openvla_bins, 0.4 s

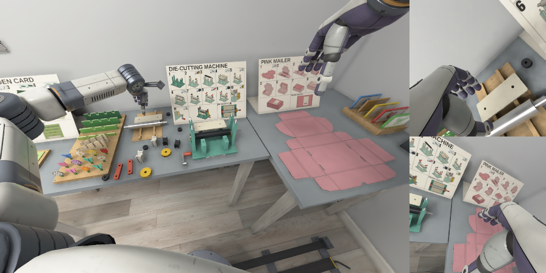R 232 -131 309, 0 69 72, 23 -71 67, 96, tips 15 -12 123, 21 106 124, 4 106 125, -13 107 122, -28 104 102. L -306 -147 724, -18 71 68, 19 71 -68, 57, tips 15 -11 124, 21 -82 126, 4 -83 125, -12 -83 122, -28 -85 109. Base. Camera 539, 0 -69 -72

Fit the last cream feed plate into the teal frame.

128 128 128 128 128 128 255 128 128 128 128 128 128 128 128 128 128 128 128 128 128 128 106 135 160 131 128 129 150 128 128 128 128 128 128 128 128 128 128 128 128 128 128 128 128 128 128
